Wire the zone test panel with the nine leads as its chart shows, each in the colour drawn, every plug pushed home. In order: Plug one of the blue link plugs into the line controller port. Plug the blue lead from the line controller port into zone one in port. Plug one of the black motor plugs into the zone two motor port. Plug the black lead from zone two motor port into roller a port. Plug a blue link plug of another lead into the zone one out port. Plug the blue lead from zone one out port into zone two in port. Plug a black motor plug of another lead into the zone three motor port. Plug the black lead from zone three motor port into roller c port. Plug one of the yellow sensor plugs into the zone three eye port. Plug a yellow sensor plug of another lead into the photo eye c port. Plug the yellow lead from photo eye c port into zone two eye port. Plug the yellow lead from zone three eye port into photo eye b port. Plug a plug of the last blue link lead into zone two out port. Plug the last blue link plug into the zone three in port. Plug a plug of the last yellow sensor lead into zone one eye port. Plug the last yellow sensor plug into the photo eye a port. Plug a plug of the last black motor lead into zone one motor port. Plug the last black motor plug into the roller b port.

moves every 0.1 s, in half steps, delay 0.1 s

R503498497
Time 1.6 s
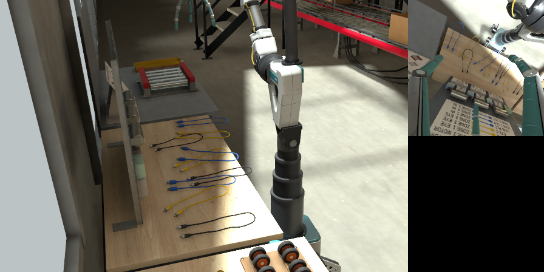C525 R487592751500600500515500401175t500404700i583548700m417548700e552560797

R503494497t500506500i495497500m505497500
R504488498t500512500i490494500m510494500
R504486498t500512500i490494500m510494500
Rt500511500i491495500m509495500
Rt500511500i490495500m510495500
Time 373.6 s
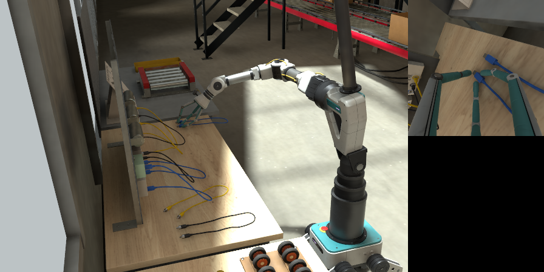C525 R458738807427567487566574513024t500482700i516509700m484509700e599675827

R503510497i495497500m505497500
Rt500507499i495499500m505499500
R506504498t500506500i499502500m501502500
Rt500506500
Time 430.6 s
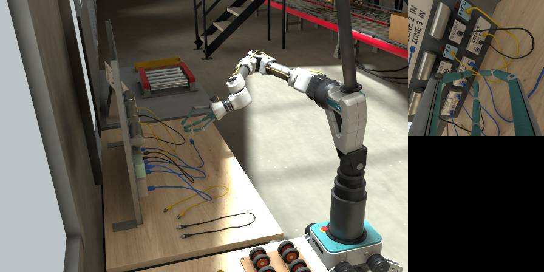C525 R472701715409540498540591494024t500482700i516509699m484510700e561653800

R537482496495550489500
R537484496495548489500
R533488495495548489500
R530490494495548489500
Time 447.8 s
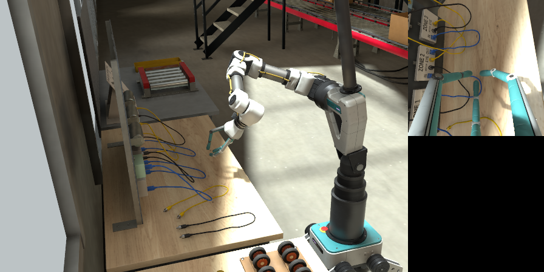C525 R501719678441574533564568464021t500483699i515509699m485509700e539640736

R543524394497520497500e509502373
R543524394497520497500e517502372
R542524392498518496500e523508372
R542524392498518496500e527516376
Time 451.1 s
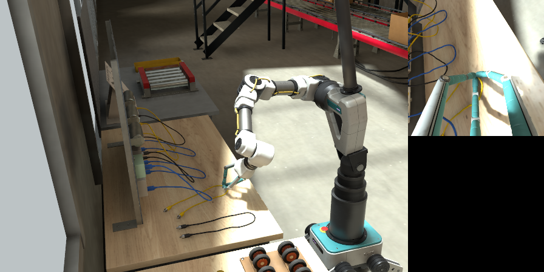C525 R512739644453574548551567447000t500495701i507502700m494502701e545651693

R556492546
R565494553t500507497i493497497m508496497
R568494556t500511495i488493494m513492494e495468535
R569496558t500515494i483491493m517490492e504456524
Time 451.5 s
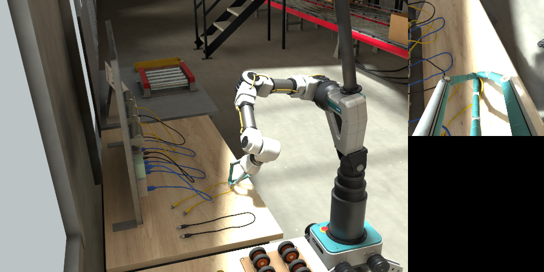C525 R520739652453574548551567447000t500496701i506503701m494504702e544648699

R567496557i483491493
R563500554
R557500550m517489492
R556502546
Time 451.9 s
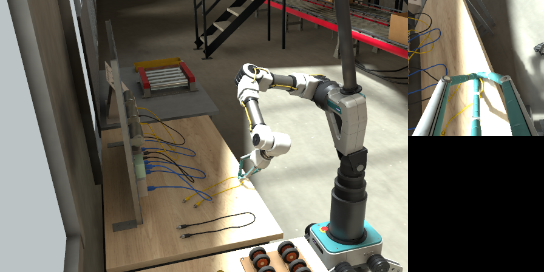C525 R531739661453574547551567446000t500498701i506504701m495504701e544642703

R552500543
R552500542
R546500538e504482509
R533500528e506482504
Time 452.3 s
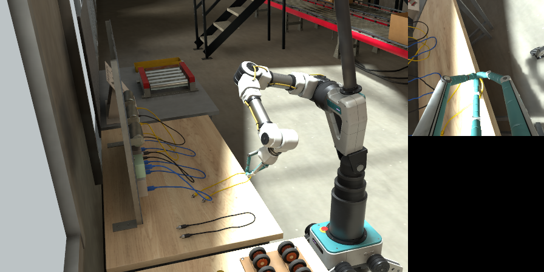C525 R539739669453574548551567446000t500498701i506504701m495504701e543640706

R519500514
hold
hold
hold
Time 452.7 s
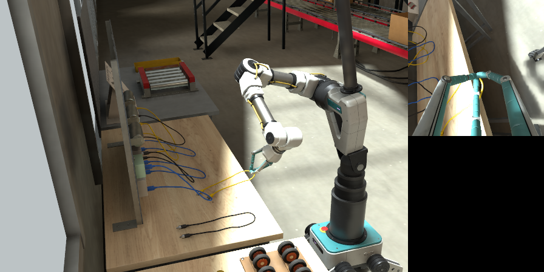C525 R542739672453574548551567446000t500498701i506504701m495504701e544639706

hold
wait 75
R502496499t500513495i484491493m516490492
R501494502t500505496i491495495m509494494
R499494503t500492498i503502497m496501497
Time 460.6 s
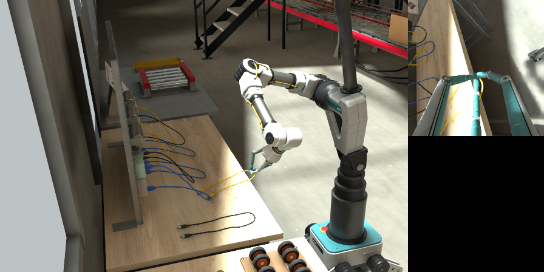C525 R542739672453574548551567447000t500497700i506503701m495504701e544638706

R499490503t500484499i510506499m489505499
R498478501i512507500m488507500
R497462497t500498501i503501501m497502501
R484454487500490500500t500499500i502501500m498501500
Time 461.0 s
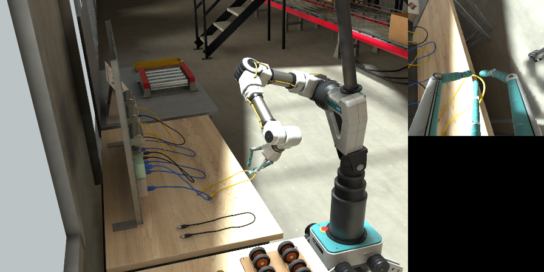C525 R541736672453574548551567447023t500483700i516509699m484509700e545637707

R469454476500480500500
R447460461501466502500
R433464452501458502500
R425468449503454503500
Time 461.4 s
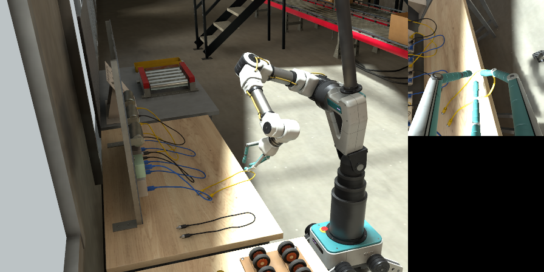C525 R534730667446574540559567455024t500482699i516509699m484509700e546632710

R422470447502452504500
R426474452502450504500
R431480459501450502500
R442484470501450502500e498484548
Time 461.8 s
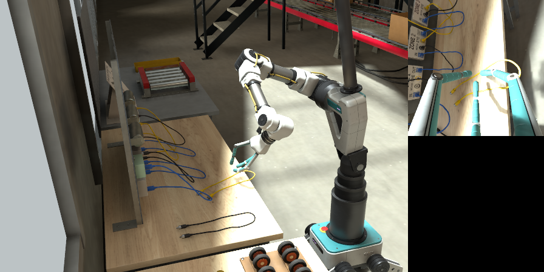C525 R520726658436573525568568474024t500482699i516509699m484509700e546629715

R454490478500450504500
R461494484500450504500
R467498488500450504500
R466498490500452504500
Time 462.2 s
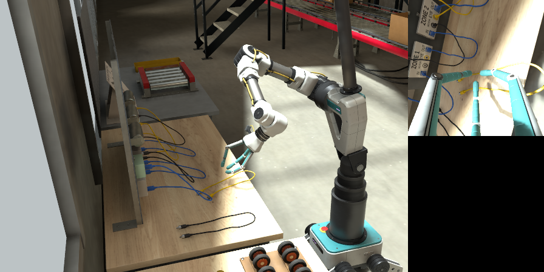C525 R512724653431572506572569494024t500482699i516509699m484509700e545627724

R467500492500452504500
R467502494500452504500
R470504495500450504500e496508580
R471504497500450504500
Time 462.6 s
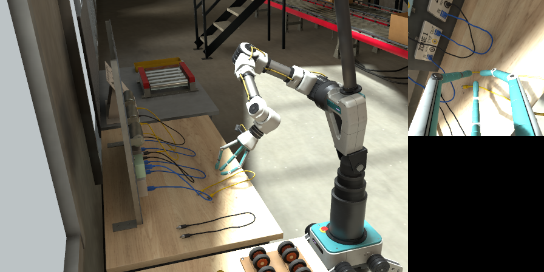C525 R506725651430570486569571513024t500482699i516509699m484509700e544628736

R471504497500450504500
R471506497499452503500
R471508499499452503500e502520584
R472510501497452503500e505522580
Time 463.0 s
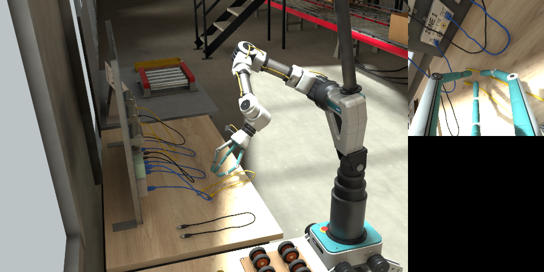C525 R501726649436569467561572532024t500482699i516509699m484509700e544630750

R474508500497450503500
R475510502497450503500
R475510502499452503500e506528567
R479508502499458503500e502536558
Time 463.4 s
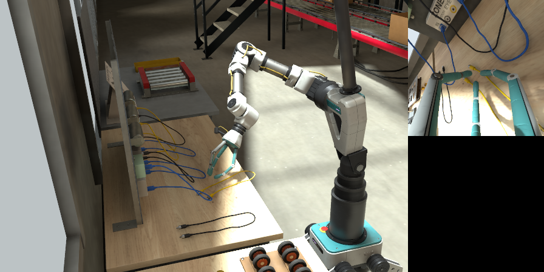C525 R497728648446568450549574547024t500482699i516509699m484509700e545634761

R486506502499466503500e498542548
R489504500
R496502500498490501500
hold
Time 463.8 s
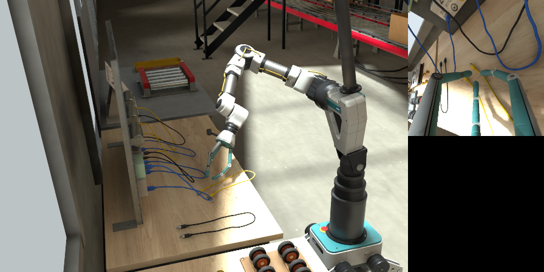C525 R495729648454567442541574553024t500482699i516509699m484509700e545638767

hold
hold
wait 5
R493506483t500502500i498499500m502499500
R482516471t500503499i496498499m505497499
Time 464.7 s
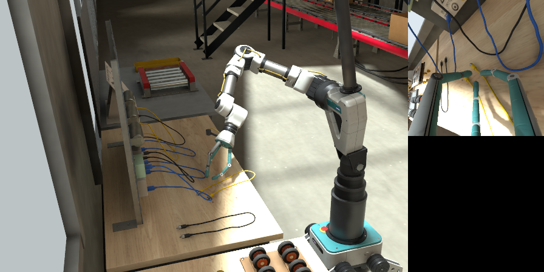C525 R495729648454567441541575553024t500482699i516509699m484509700e545639767

R469526456t500501500i499499500m502499500
R467532455502498499500t500503499i497498499m504498499
R474530463t500499501i501500501m499501501
R483530475e485518467
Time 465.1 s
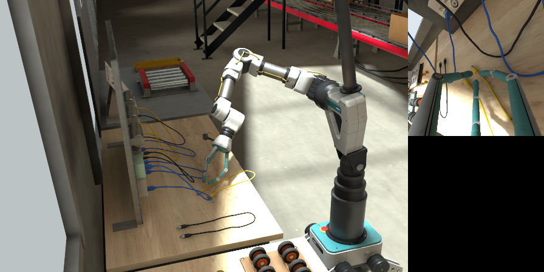C525 R490734642455567441541574553016t500485699i513507699m488507699e541642759

R492530486e488520481
R497530493t500503500i498499500m503498500e489522485
R500520496t500506500i495498500m505497500
R504510498m505497500
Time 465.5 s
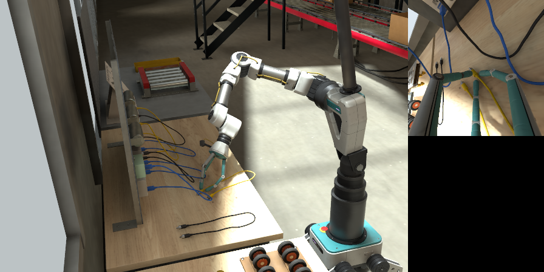C525 R488739639455567441541574553015t500485700i513506699m488506700e540645757

R504508500t500505500i496499500m505498500
Rt500501500i496499500m501501500
Ri496499500
R503506501t500501499i500501500
